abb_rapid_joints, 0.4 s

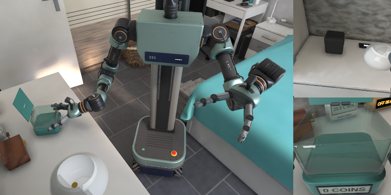R joints -9 22 114 -51 -84 165, 439 -533 63, 31 -91 -26, -95 -32 0, 126, tips 0 -75 145, 12 75 147, -12 73 147. L joints 48 20 104 -119 80 -103, 657 178 404, 71 -66 -26, -67 -74 3, 126, tips 0 75 146, 12 -74 147, -12 -74 147. Torso joints 629. Camera 1080 29 836, -74 -10 -66, -14 99 1
T_ROB_R: MoveAbsJ [-9.2,21.8,114.1,-50.8,-84.1,164.7], vmax, fine, tool0;
T_ROB_R: g_MoveTo 126.1;
T_ROB_R: Set_thumb [0.0,-75.3,145.4];
T_ROB_R: Set_index [11.5,74.8,146.9];
T_ROB_R: Set_middle [-11.5,73.4,147.0];
T_ROB_L: MoveAbsJ [48.2,20.4,104.4,-119.5,80.3,-103.3], vmax, fine, tool0;
T_ROB_L: g_MoveTo 126.1;
T_ROB_L: Set_thumb [0.0,75.3,145.7];
T_ROB_L: Set_index [11.5,-74.1,146.5];
T_ROB_L: Set_middle [-11.5,-74.1,146.5];
Set_torso [629.3];

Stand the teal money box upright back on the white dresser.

T_ROB_R: MoveAbsJ [-9.9,17.6,116.5,-54.5,-83.8,162.3], vmax, fine, tool0;
T_ROB_R: Set_thumb [0.0,-75.8,145.4];
T_ROB_R: Set_index [11.5,74.6,147.1];
T_ROB_R: Set_middle [-11.5,73.4,147.2];
T_ROB_L: MoveAbsJ [48.2,20.5,104.4,-119.4,80.3,-103.3], vmax, fine, tool0;
T_ROB_L: Set_thumb [0.0,75.2,145.7];
